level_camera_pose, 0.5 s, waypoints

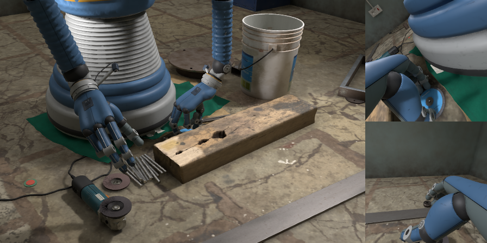R -162 728 1100, 51 85 -15, 8 -22 -97, 118, tips 65 19 199, 43 167 196, 11 160 201, -18 62 116. L 36 941 1615, -1 100 0, 86 1 52, 60, tips 27 -34 197, 41 -119 199, 11 -120 199, -18 -65 102. Camera 976, 1 49 87, 100 -1 0
R459682525551585485508478403118t500500500i500500500m500500500r500500500 L509735654499600500586501552060t500500500i500500500m500500500r500500500

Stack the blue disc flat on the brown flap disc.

R460682525551585485508478403045t529645420i504563458m497585462r487669540 L509735654499600500586501552051t500495499i499502500m500503499r500499491
